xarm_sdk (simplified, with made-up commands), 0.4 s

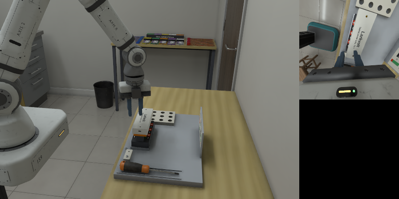R 426 219 965, 0 0 -100, 94 34 0, 28. Base. Camera 613 -664 1440, -13 90 -42, 99 15 0
arm.set_servo_cartesian([426.0, 219.1, 964.8, -179.8, 0.1, 110.1])
arm.set_gripper_position(220)
base.move(0.0, 0.0, 0.0)

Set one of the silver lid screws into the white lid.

arm.set_servo_cartesian([405.9, 182.7, 961.2, -179.9, 0.0, 127.2])
arm.set_gripper_position(115)
